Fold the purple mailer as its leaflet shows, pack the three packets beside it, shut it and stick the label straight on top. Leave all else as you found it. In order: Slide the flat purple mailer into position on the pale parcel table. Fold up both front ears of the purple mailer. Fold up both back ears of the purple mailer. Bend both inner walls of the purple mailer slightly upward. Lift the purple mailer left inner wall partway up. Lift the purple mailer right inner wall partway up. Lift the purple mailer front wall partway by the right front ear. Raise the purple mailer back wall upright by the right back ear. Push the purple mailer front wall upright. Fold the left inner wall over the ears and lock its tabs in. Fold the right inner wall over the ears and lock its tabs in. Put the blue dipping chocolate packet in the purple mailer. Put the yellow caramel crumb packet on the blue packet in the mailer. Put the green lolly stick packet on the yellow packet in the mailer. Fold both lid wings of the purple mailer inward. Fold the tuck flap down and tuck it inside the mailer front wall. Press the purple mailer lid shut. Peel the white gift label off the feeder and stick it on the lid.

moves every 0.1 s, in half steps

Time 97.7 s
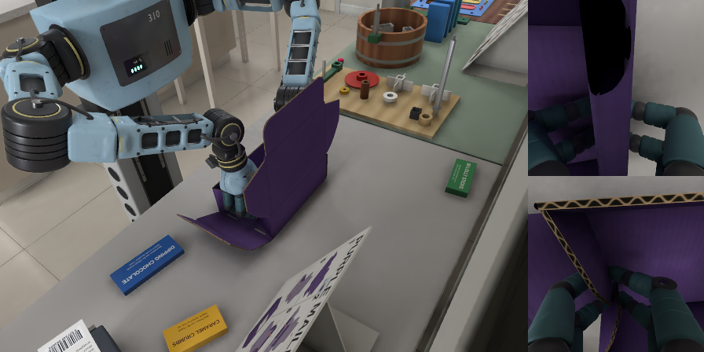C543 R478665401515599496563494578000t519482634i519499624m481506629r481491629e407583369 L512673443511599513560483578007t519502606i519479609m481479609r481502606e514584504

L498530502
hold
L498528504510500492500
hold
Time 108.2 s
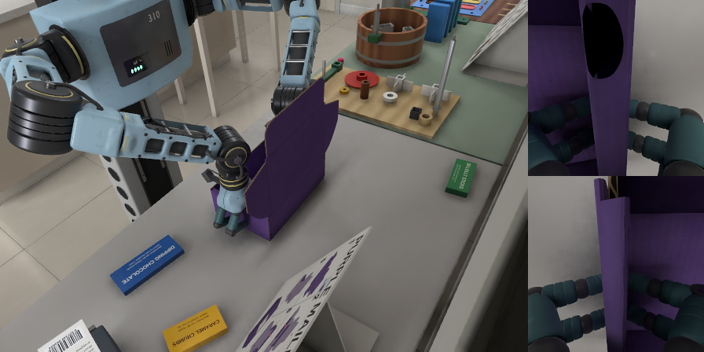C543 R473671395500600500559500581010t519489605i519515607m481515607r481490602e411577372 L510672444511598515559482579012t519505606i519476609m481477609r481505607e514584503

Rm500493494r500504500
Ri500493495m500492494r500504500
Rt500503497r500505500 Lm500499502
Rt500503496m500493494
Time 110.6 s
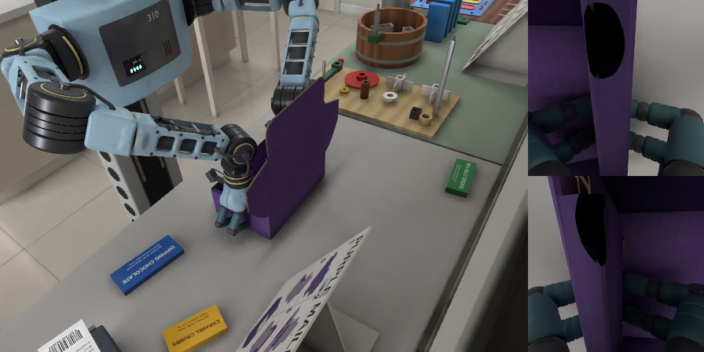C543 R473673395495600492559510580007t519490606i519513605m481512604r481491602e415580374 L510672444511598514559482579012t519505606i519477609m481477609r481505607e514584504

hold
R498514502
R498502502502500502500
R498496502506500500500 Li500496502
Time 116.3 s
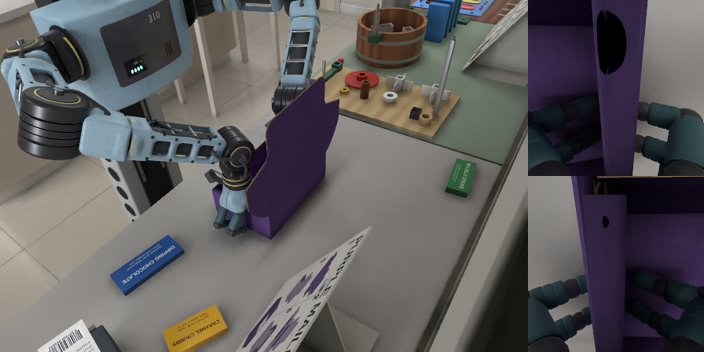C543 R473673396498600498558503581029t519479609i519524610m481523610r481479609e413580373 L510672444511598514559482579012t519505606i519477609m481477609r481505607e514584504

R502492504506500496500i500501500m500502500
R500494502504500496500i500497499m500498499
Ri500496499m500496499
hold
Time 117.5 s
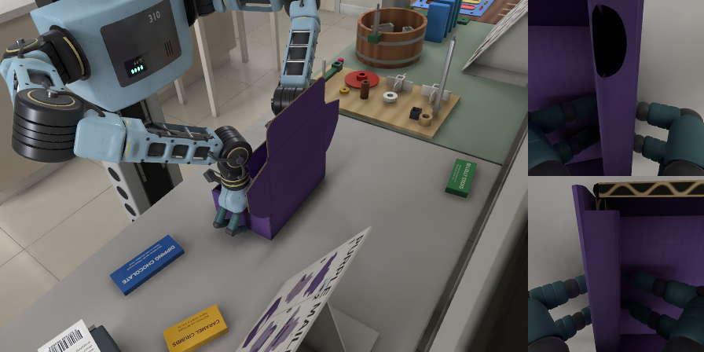C543 R473672396500600500558500581026t519479609i519521609m481521609r481479609e411580371 L510672444511598515559482579012t519505606i519476608m481476609r481505607e514584503

Li500496503
hold
Lm500498502
Rt500491505i500509505m500509505r500491505 L498508502500498500500t500516502i500482511m500486510r500518502
R498498498t500485510i500517511m500517511r500483511 L498506502496498502500t500526511i500464522m500468523r500530511
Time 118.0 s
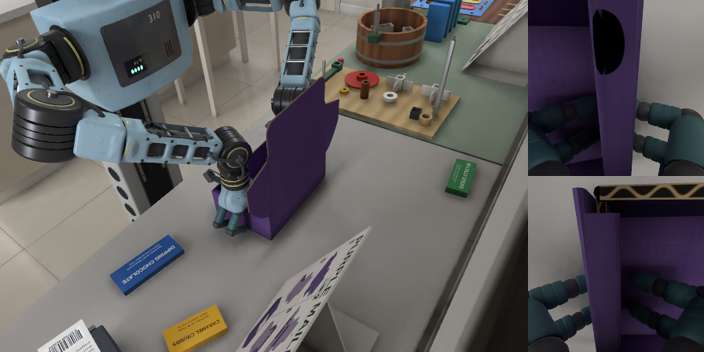C543 R473672396500600500558500581030t519477610i519523610m481523611r481478610e411580371 L510672444511598515559482579016t519509607i519476609m481476609r481508607e514584504

L496508502492498506500t500528512i500464522m500468523r500528512
R500498496t500491506 L494518504490498508500i500468518m500473518r500519509
R504504498i500506503m500506503 L504504498502500500500t500506501i500472509r500506501
Ri500505502m500505502 L508512498506500496500m500479504
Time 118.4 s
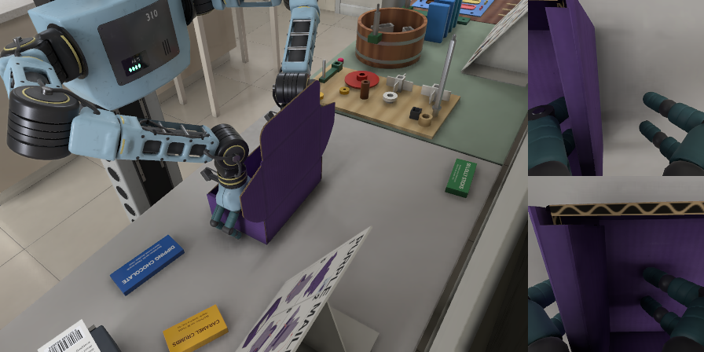C543 R472671396501600500558500581056t519463620i519535619m481536620r481463620e410580371 L509667443506600507559491581054t519535619i519465631m481464632r481535619e515582509

Ri500505502 Li500481500m500484500
Rm500505501r500499500 Li500485498
Ri500504501
Ri500504501 Lm500498499
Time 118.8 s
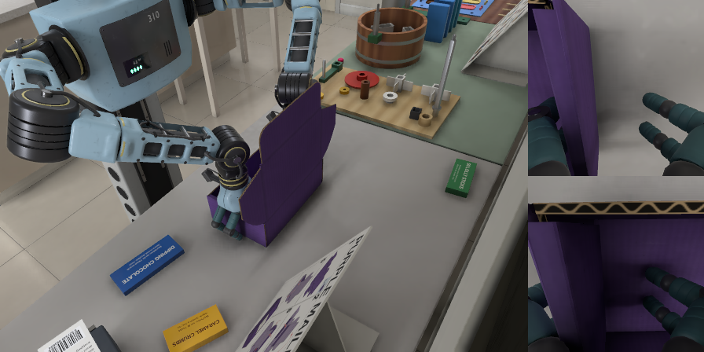C543 R473671396501600501559499581060t519462620i519538620m481539620r481462620e410580371 L510667442507600507559490580072t519534617i519446632m481446633r481534617e515582508

Li500497499m500501499
Li500501500m500504499
Rm500501501 Li500504500m500506500
Ri500502501 Li500506501m500507500
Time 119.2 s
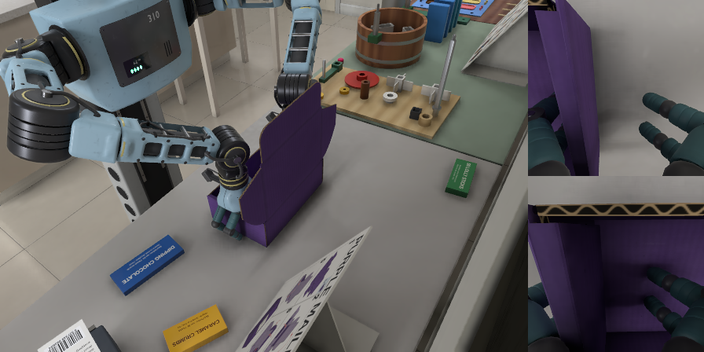C543 R473671396501600501559499581062t519462620i519540620m481540620r481462620e410580371 L510667442507599507559490580074t519534617i519443631m481446631r481534617e515582508

Ri500501501m500500501 Li500508501m500508500
Rm500499500 Li500509501m500508500
Ri500500501 Li500510501m500508500
Rm500498500 Li500512501m500508500
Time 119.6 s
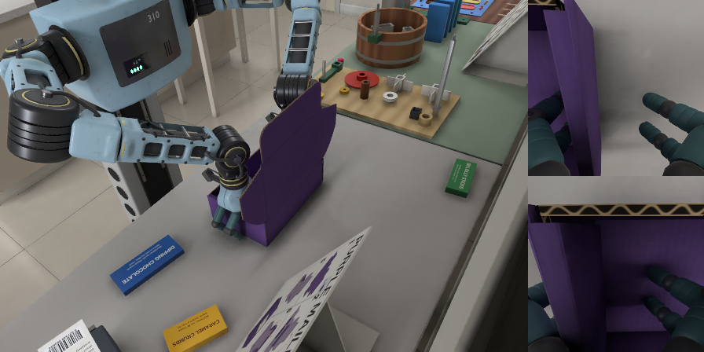C543 R473671396501600501558498581062t519462620i519540620m481540620r481462620e410580371 L510667442507599508559490580072t519534617i519446630m481451630r481534617e515582508

Li500513502m500508501
Ri500499501 Li500514502m500507501
Ri500498500m500498500 Li500514502m500507501
Ri500497500 Li500515502
Li500516502m500506501
Ri500496500 Li500517502
Li500518502
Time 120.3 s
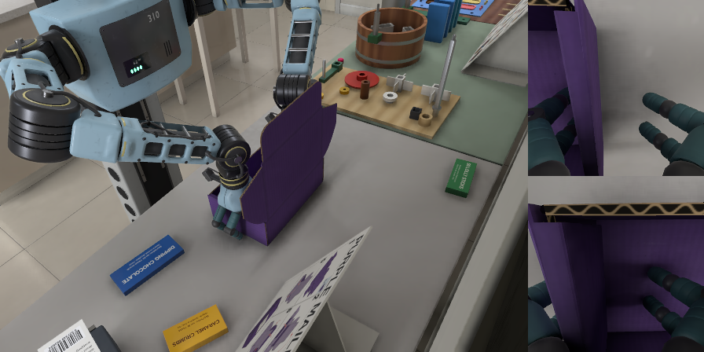C543 R473671396501600501559498581063t519462620i519541621m481539620r481462620e410580371 L510667442507599508559490580070t519534617i519448630m481454631r481534617e515582507

Ri500495499m500499499 Li500519502
hold
Ri500495500 Li500516501m500502501
Lm500500501
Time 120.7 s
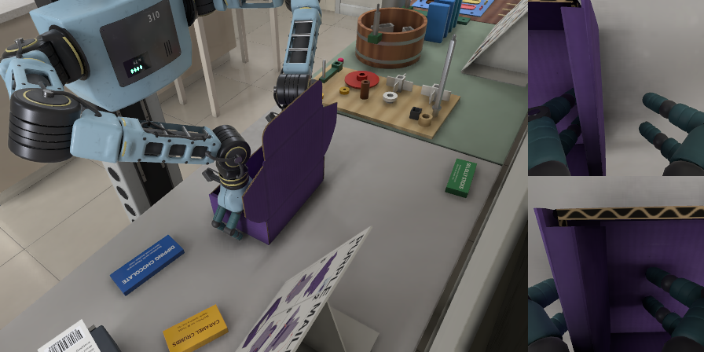C543 R473671396501600501558499581060t519462620i519538619m481538619r481462620e410580371 L510667442507599508559490580061t519534617i519457631m481459631r481534617e515582508

Li500509501m500498500
Rm500499501 Li500505501m500497500
R500496500 L502508506t500504503i500501502m500493500r500504503
R500476500 L502490506i500499502m500491500
R498448498i500498501 L500464504502500498500i500497502m500491500
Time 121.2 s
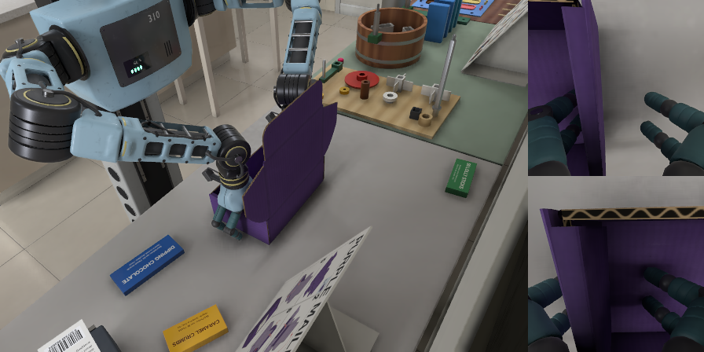C543 R473670396500600500558499581058t519462620i519536620m481537620r481462620e410580371 L510667442507599509559489580062t519537619i519459632m481455632r481537619e515582507

R498418498502500498500i500501500m500501500 L492434500496500504500i500496501m500496500
R492394492504500498500i500503500m500501500e466452490 L484408494486500510500i500495499m500503499
R488378482508500496500e450450486 L476398490482500516500i500498498m500507495
R488388476508500496500e454458488 L478410488480498514500i500502494m500509490
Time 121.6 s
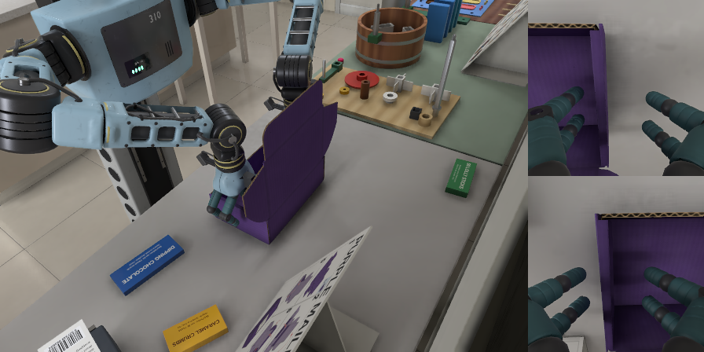C543 R473655395502600502558497581059t519462620i519537620m481538620r481462620e404573369 L509655442503600504559495581067t519538620i519455632m481454630r481538620e516577512

R492424480 L484442490i500506489m500507490
L490472496494500506500i500506489
R498488498502500500500 Lm500502496
L498498500500500502500
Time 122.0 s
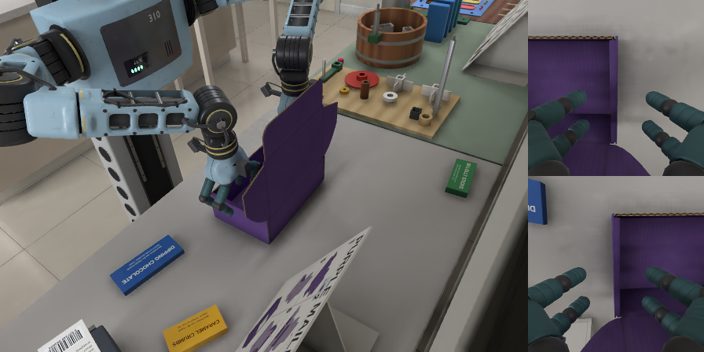C543 R472646392503600505558494581060t519462620i519538620m481538620r481462620e400570368 L507648440499600498559502581060t519538620i519462621m481462621r481538620e516575515

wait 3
L500500502
hold
hold
L492486534498510502500
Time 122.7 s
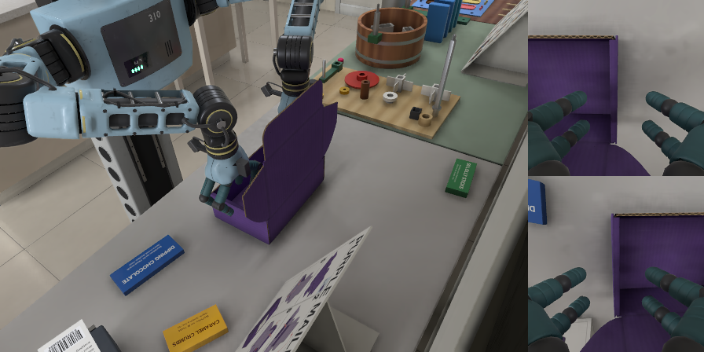C543 R472646392503600505558494581060t519462620i519538620m481538620r481462620e400570368 L507648440498600498558502581060t519538620i519462620m481462620r481538620e516575515

L487470566494520504500
L479454600492530506500
L475446620492534508500
L473442628494534508500
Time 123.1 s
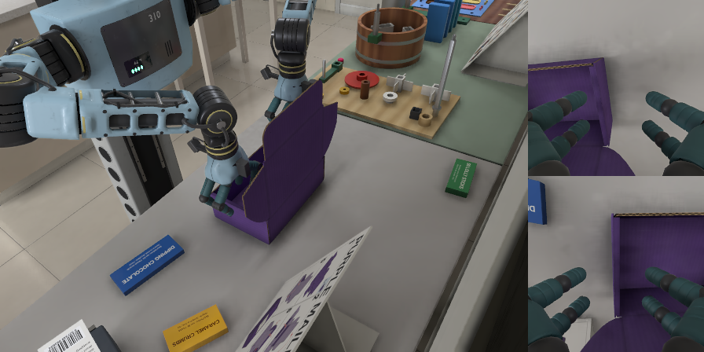C543 R472646392503600505558494581060t519462620i519538620m481538620r481462620e400570368 L505643450496600495566506575060t519538620i519462620m481462620r481538620e516574530

L473444628494534508500
L475446618494534508500
L477454602496534508500
R498500500 L483468572498526506500
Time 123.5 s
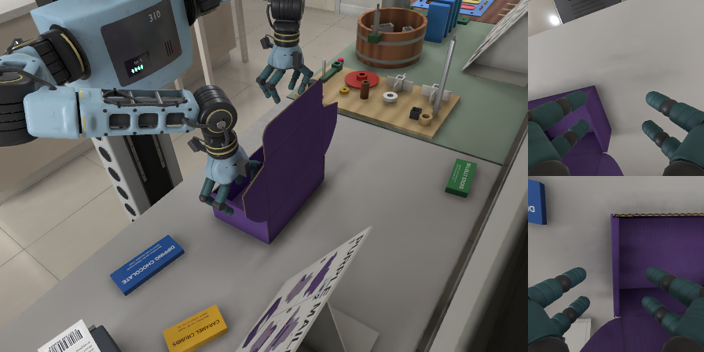C543 R472646392503600505558494581060t519462620i519538620m481538620r481462620e400570368 L501633471491599492580513559060t519538620i519462620m481462620r481538620e511575552

L488482540
hold
hold
hold
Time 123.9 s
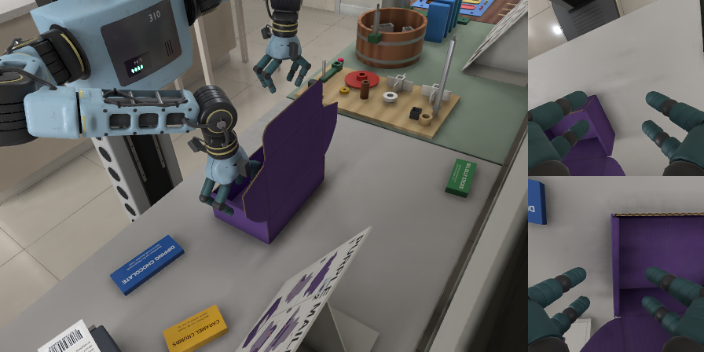C543 R472646392503600505558494581060t519462620i519538620m481538620r481462620e400570368 L499631476489599492583514553060t519538620i519462620m481462620r481538620e509576557

hold
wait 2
Rt500496503i500504503m500504503r500496503
Rt500487509i500513509m500513509r500487509
Rt500481510i500520510m500520510r500481510
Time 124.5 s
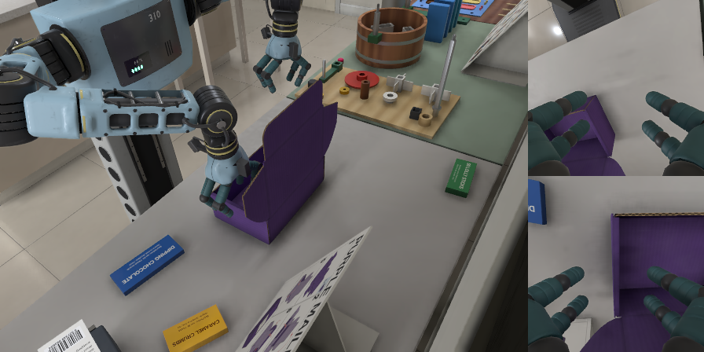C543 R472646392503600505558494581070t519456624i519543624m481543624r481457624e400570368 L499631476488599492583514553060t519538620i519462620m481462620r481538620e509576557

Rt500481508i500522508m500522508r500478508
Ri500513504m500513504r500487504
Rt500492500i500509501m500509501r500491501
hold
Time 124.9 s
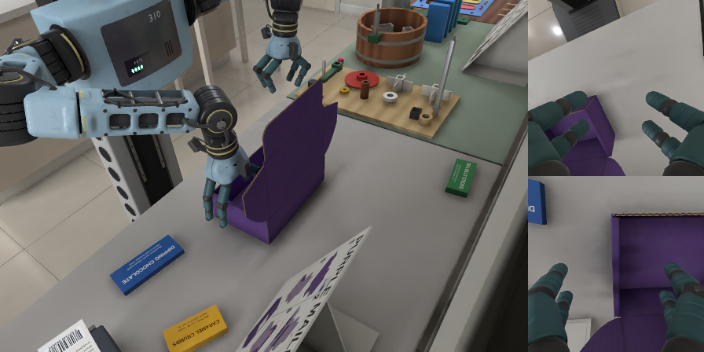C543 R472646392503600505558494581109t519437632i519563631m481563631r481437631e400570368 L499631476488599492583514553060t519538620i519462620m481462620r481538620e509576557

hold
R462496484500474500500t500505500i500494500m500494500r500506500
R424492469498450500500t500512500i500488500m500488500r500512500
R384486451496428500500t500511500r500511500
